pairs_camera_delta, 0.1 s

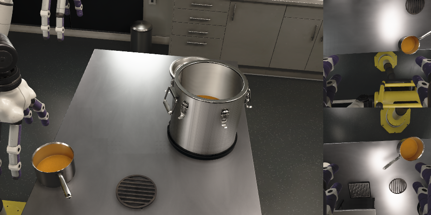R -443 115 1136, -5 77 64, 11 -63 77, 202, tips 29 -117 235, 29 116 235, -29 116 235, -29 -116 235. L -412 -359 1498, -5 78 63, -15 61 -78, 202, tips 29 117 235, 29 -117 235, -29 -117 235, -29 117 235. Camera 1294, 5 -77 -64

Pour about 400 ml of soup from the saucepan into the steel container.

R: position x=+0 y=+0 z=+0 | L: position x=-2 y=+26 z=+6 rotation rx=-3.4 ry=+4.2 rz=+4.1
